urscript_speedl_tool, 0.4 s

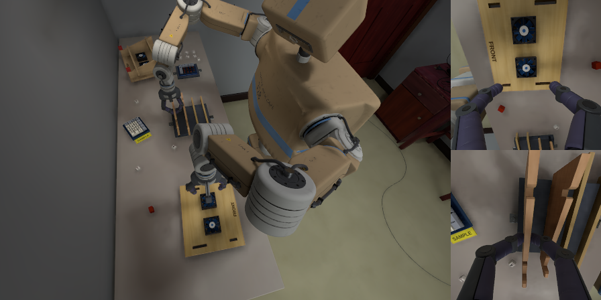R -213 747 668, 0 100 0, 96 0 28, 3, tips 0 -9 145, 0 10 146. L -33 680 256, 0 100 0, -98 0 -18, 74, tips 0 46 146, 0 -45 147. Base. Camera 841, 4 85 52, 100 -4 0

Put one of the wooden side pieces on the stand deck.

speedl(in_tool([-0.106, -0.024, -0.173, 0.00, -0.01, -0.56]), a=5) # right
rq_move(255) # right
set_thumb([0.000, 0.000, 0.000]) # right
set_index([0.000, 0.000, 0.000]) # right
speedl(in_tool([0.000, 0.000, 0.000, 0.00, 0.00, 0.00]), a=5) # left
rq_move(104) # left
set_thumb([0.000, 0.000, 0.000]) # left
set_index([0.000, 0.000, 0.000]) # left
set_base([0.000, 0.000, 0.000])
